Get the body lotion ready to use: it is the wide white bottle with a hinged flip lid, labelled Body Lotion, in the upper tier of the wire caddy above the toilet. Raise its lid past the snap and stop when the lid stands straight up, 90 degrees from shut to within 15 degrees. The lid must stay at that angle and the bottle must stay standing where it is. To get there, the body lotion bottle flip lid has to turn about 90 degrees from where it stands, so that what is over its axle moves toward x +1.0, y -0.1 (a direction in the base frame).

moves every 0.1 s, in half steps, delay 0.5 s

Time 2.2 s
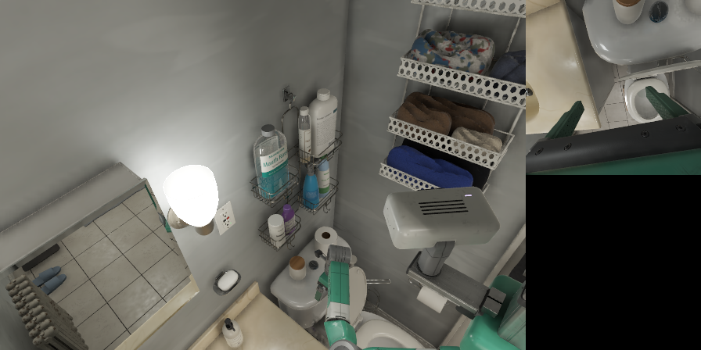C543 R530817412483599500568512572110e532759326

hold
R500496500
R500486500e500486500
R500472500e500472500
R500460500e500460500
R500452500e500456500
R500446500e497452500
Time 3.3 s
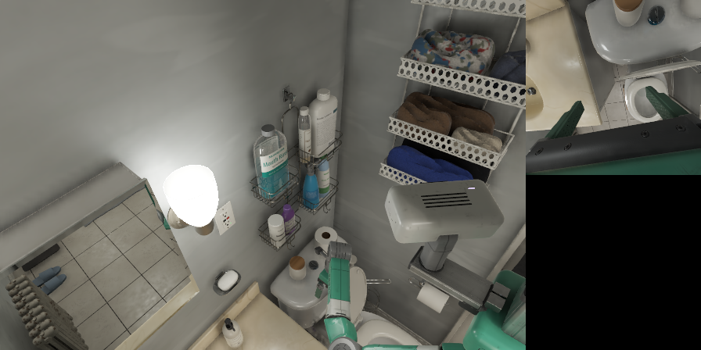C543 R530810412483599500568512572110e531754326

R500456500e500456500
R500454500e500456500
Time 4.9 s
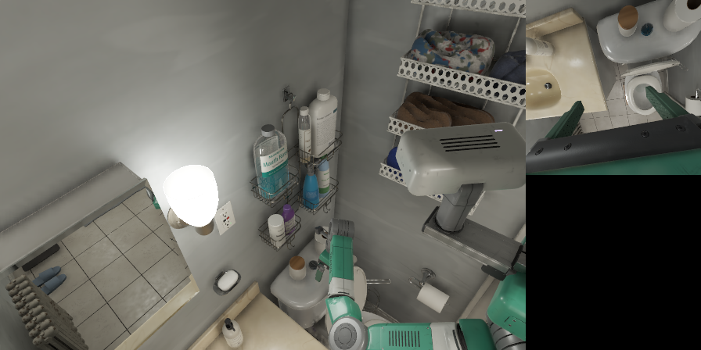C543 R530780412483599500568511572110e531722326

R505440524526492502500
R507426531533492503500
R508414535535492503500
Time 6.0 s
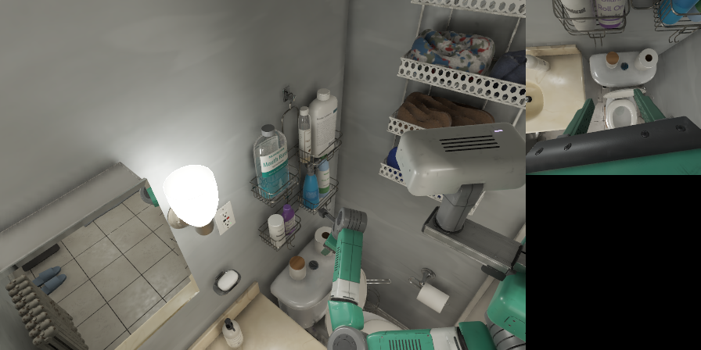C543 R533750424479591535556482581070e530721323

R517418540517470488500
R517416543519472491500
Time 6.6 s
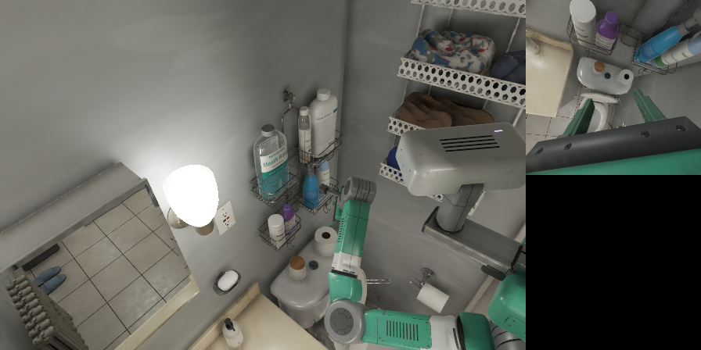C543 R538726435480589540526465590070e530713337

R513416550537488507500
R513414553537490510500
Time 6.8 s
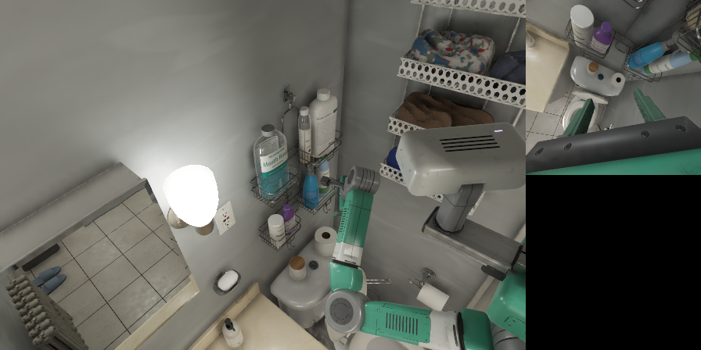C543 R540717439478587544515458590070e531710342

R510416553537492513500e507474525
R509416555539492514500e506476522
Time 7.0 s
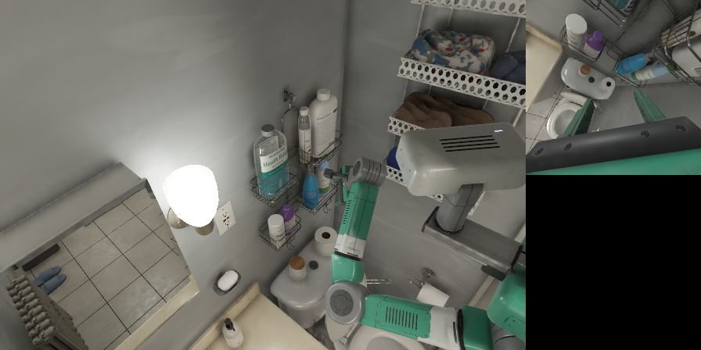C543 R542708444475582552508449585070e532708346

R509416555539492511500
R509416555540492510500
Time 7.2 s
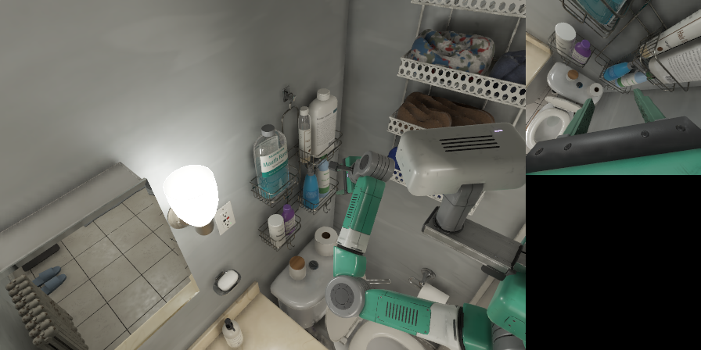C543 R544696451469572562504435576070e533704351

R505416556539492509500
R503418558538490506500
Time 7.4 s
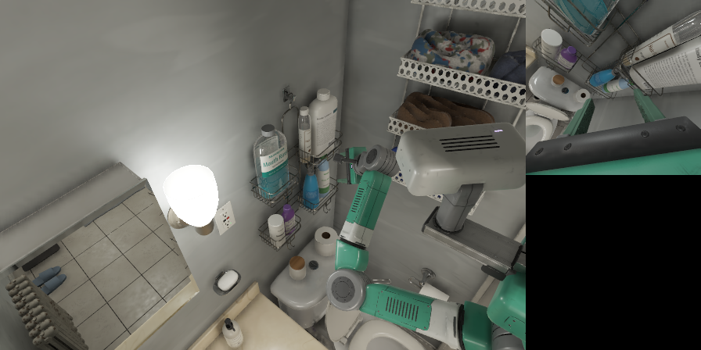C543 R545688456464562570505426567070e534701354

R501416558538490503500
R499420557538492500500
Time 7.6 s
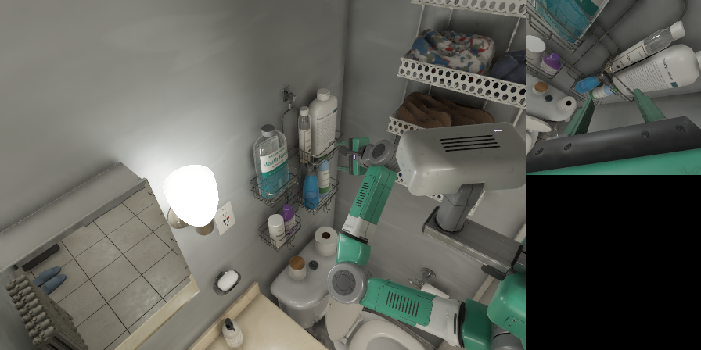C543 R546679462459550577506418556070e535699357

R496428554535494497500
R496438548532494495500
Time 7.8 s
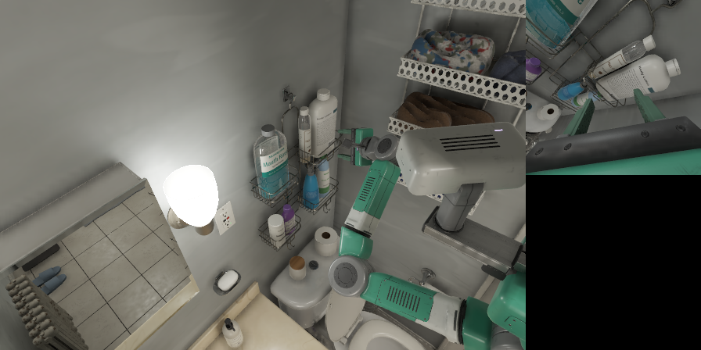C543 R547670468456537581507411545070e537697360

R494448538527494495500
R494460533520496494500
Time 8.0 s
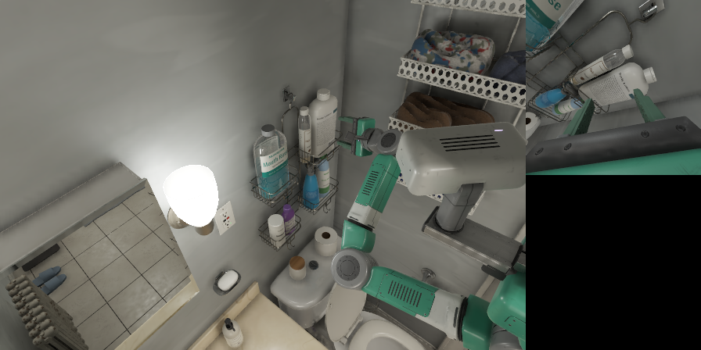C543 R547661474452525584507406533070e540695364

R494476521513498495500
R498484514508500497500
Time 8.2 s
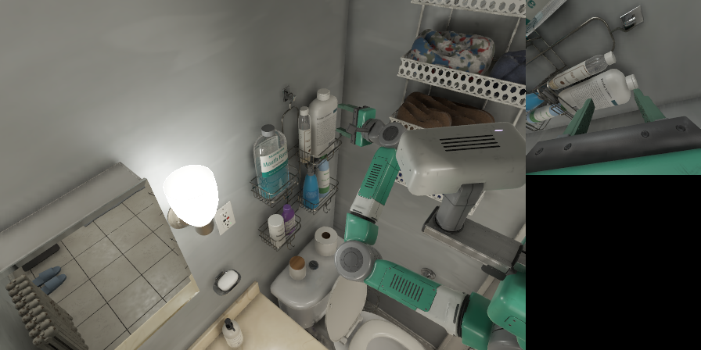C543 R547652480450514585506402520070e543693368

R497492506
R499496504503500500500
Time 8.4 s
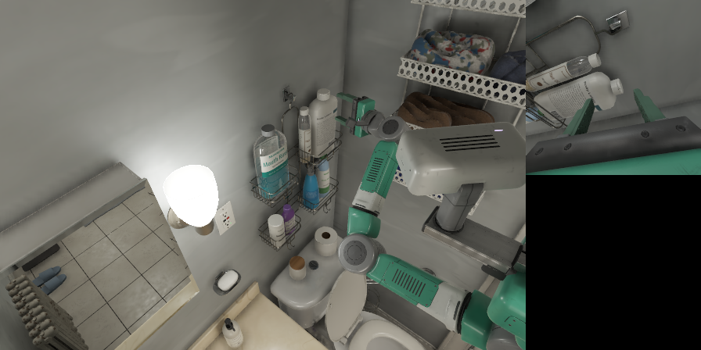C543 R547648484449508586504401512070e544692370

R500498503
hold
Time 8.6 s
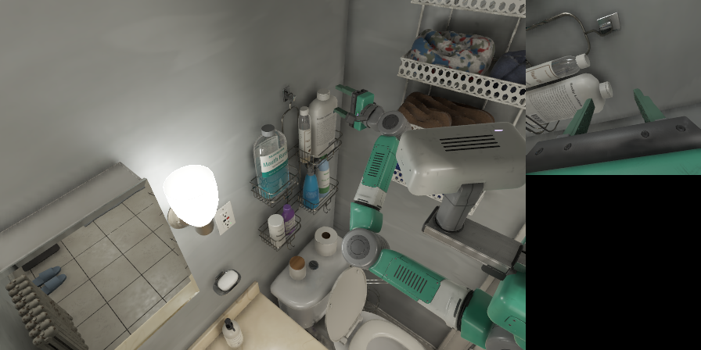C543 R546642488447502585501400503070e547690373

R500500500
hold
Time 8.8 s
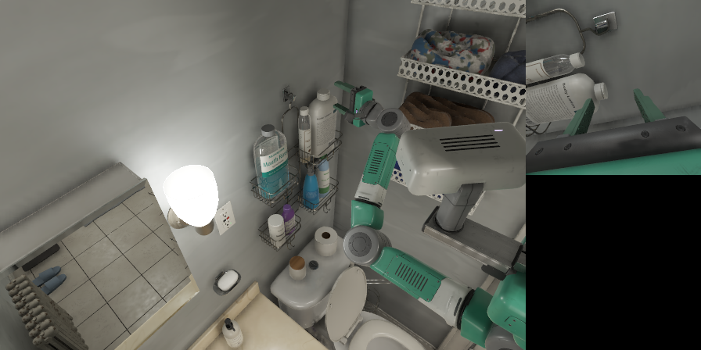C543 R546641489447501585500400501070e548689374

hold
hold
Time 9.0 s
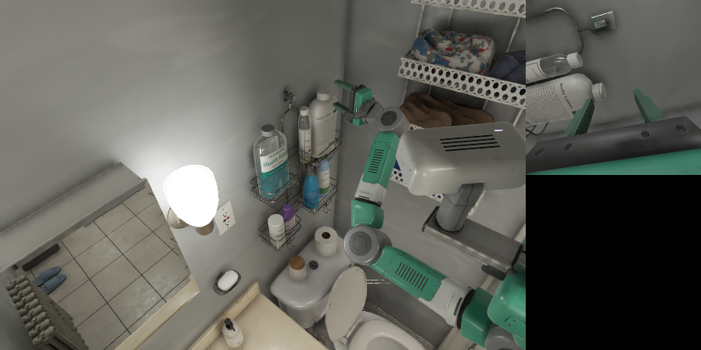C543 R546641489447500585500400500070e548689374

R498502511
R497502524
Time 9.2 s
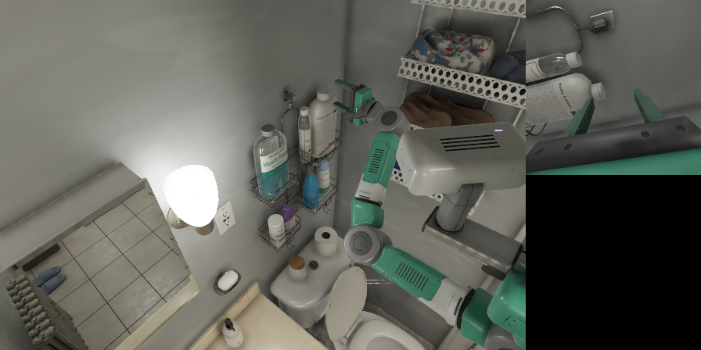C543 R546641490447500585500400500070e548689374

R496502534
R493502534
R493502531
R490502526
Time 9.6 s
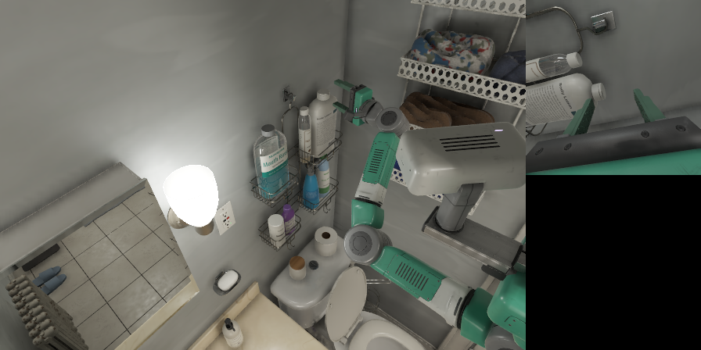C543 R546641490447500585500400500070e548689374

R491500522
R491500516
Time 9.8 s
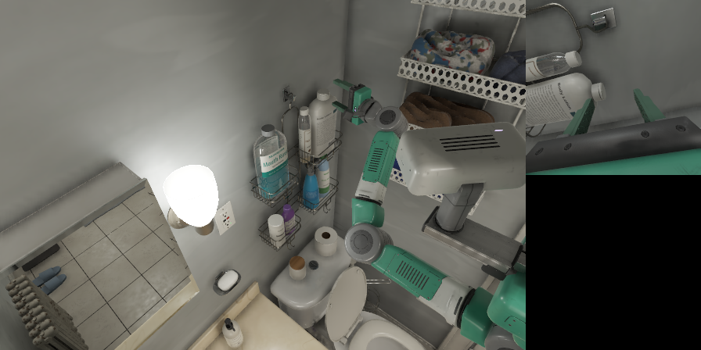C543 R545641493447500585500400500070e550688376

R492500512
R495500509
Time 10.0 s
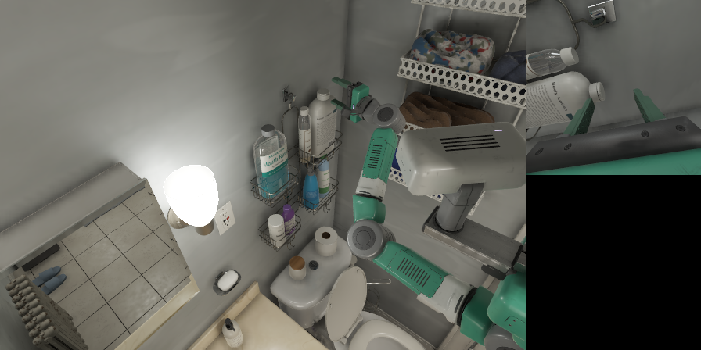C543 R544641497447500585500400500070e552686377

R499496504
R500492500
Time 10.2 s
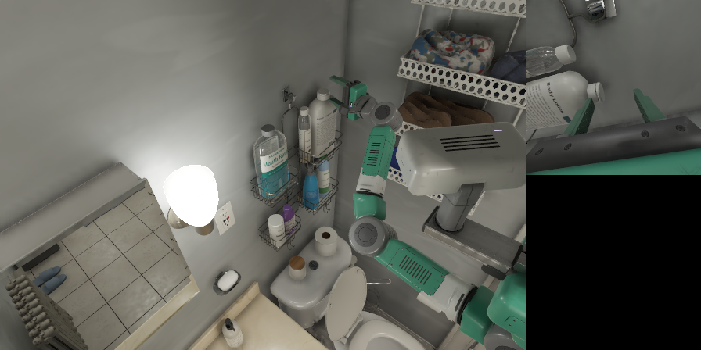C543 R543641499447500585500400500070e553685378

R500490500
R499488501
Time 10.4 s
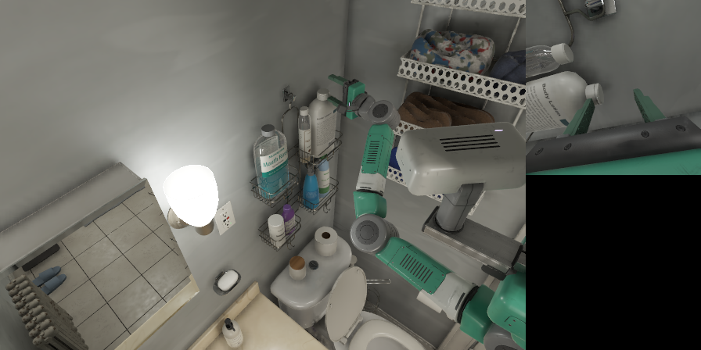C543 R542641501447500585500400500070e553684379

R499486501
R497482503501500499500
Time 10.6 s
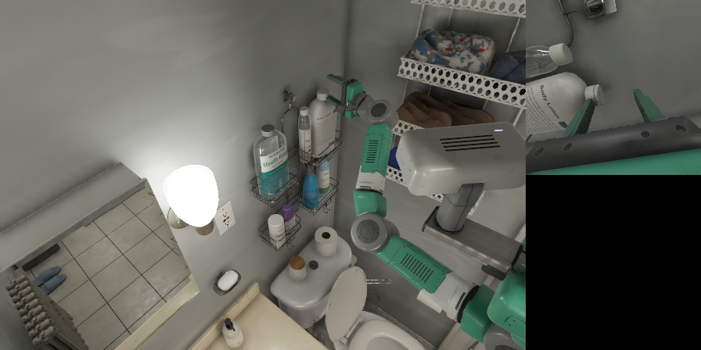C543 R542641502447500585500400500070e554684379

R496476507
R493474510
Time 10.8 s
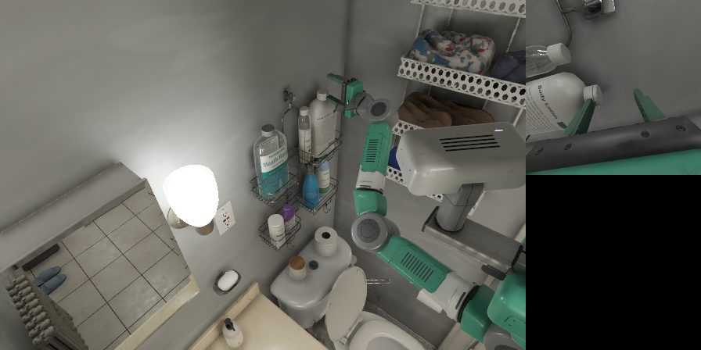C543 R542641502447500585500400500070e554684379

R488472513
R484476518
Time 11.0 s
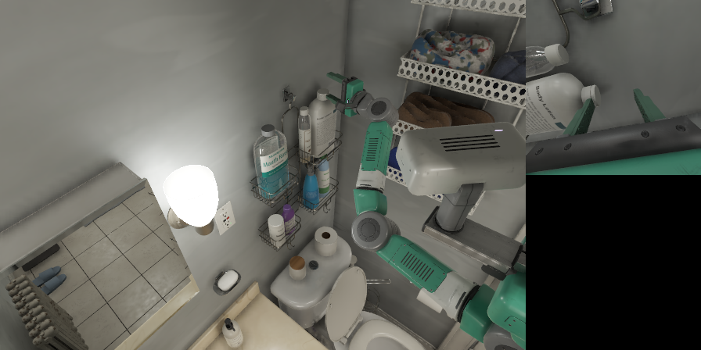C543 R542640502447500585500400500070e554683379

R482482522
R481486523
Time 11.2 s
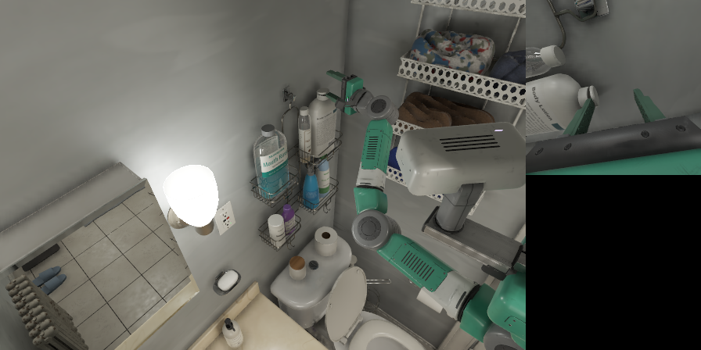C543 R542637502447500585500400500070e555681380

R482492519
R486496515
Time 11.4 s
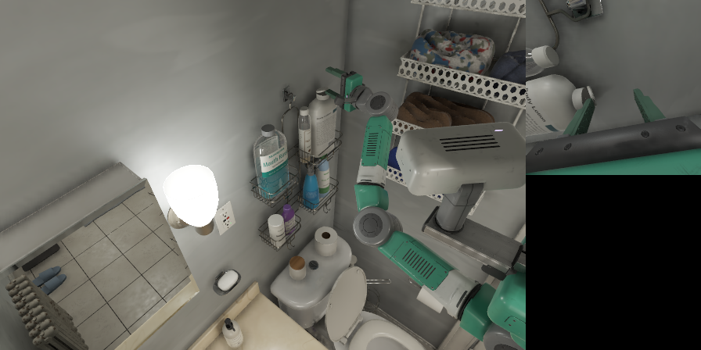C543 R541635503447500585500400500070e555679380

R490500510
R493498507
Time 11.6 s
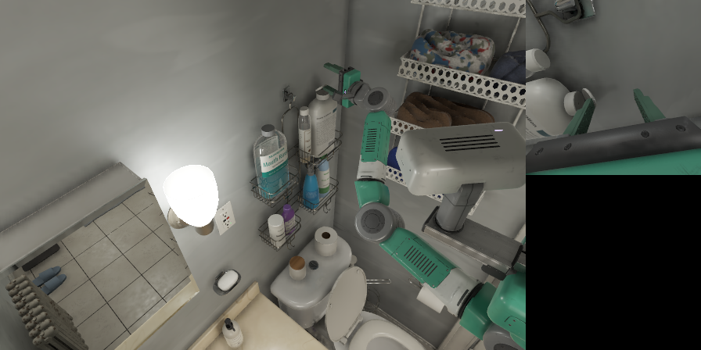C543 R539632505447500585500400500070e557675382

hold
R499500501
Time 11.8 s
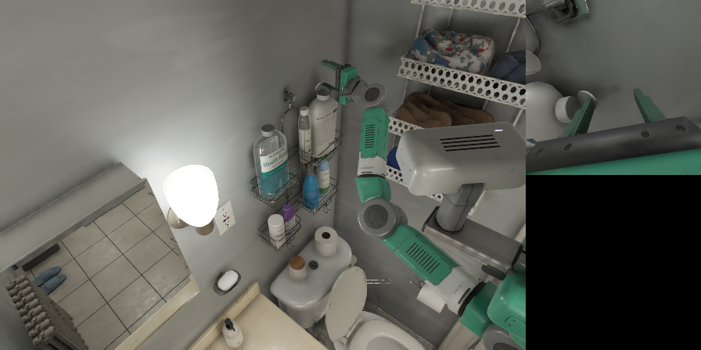C543 R537630508447500585500400500070e559672383

hold
hold
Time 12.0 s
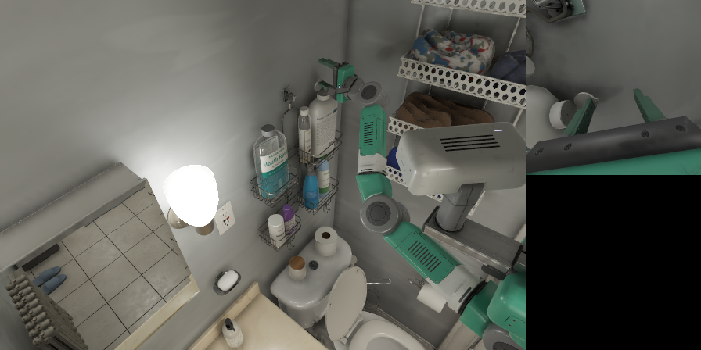C543 R536630509447500585500400500070e560671383

R509500487
R519500471
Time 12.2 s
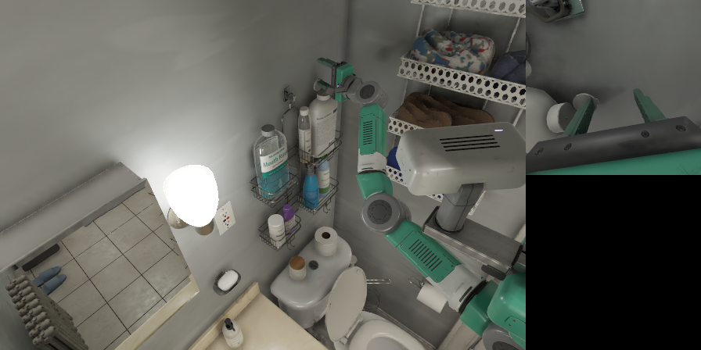C543 R535630510447500585500400500070e560671384

R529500451
R539500438e458530472
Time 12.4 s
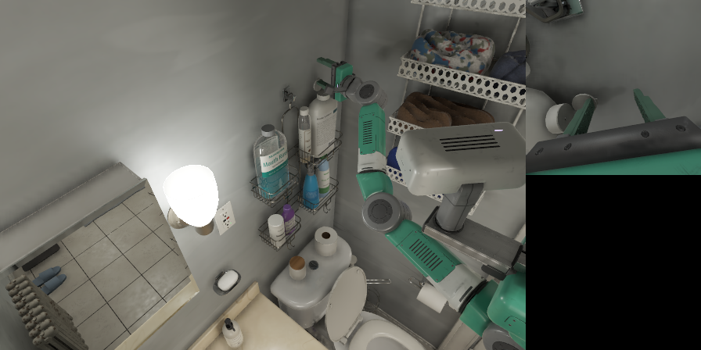C543 R535630510447500585500400500070e560671384

R544500429e461532472
R541500432
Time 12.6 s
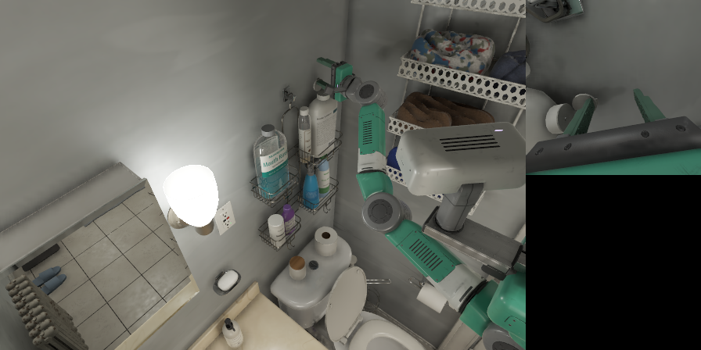C543 R535630510447500585500400500070e559671383

R533500446
R523500461
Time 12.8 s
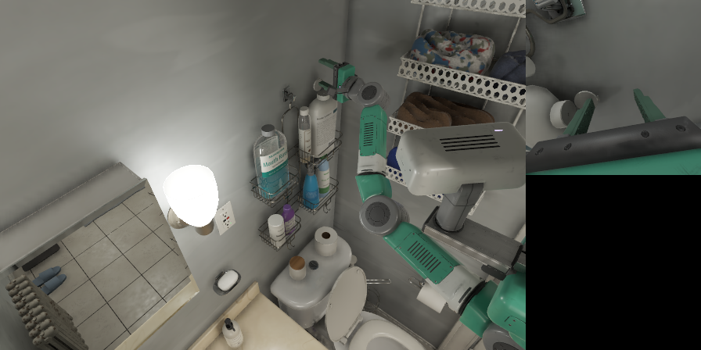C543 R537630506447500585500400500070e556675381

R513500477
R507500490
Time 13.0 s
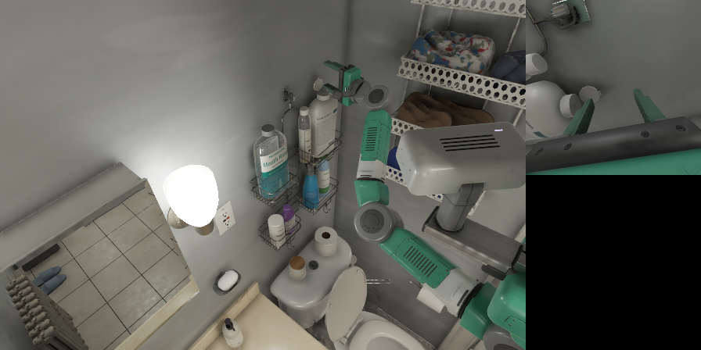C543 R541630501447500585500400499070e554677380

hold
hold
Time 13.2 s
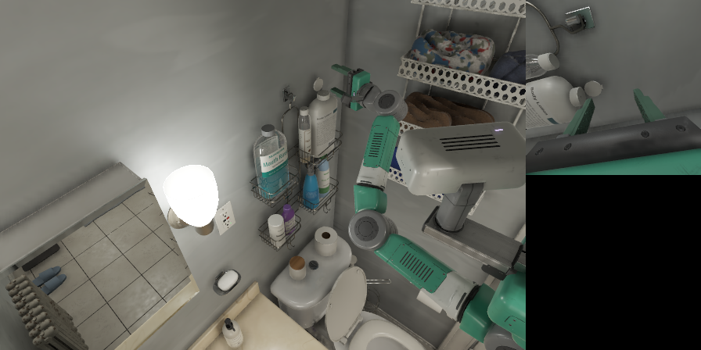C543 R545630493447500585500400499070e551680377

hold
hold
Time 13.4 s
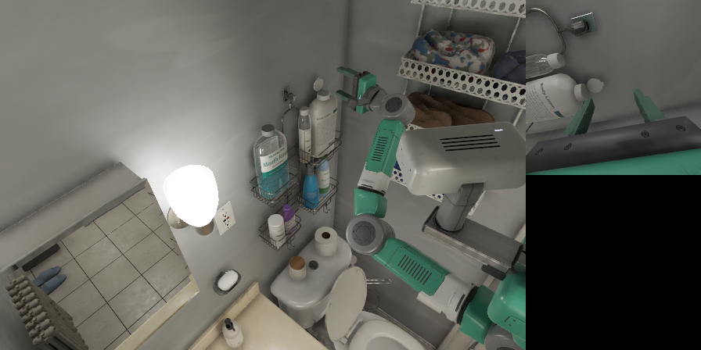C543 R548630488447500585500400499070e549682376

hold
hold
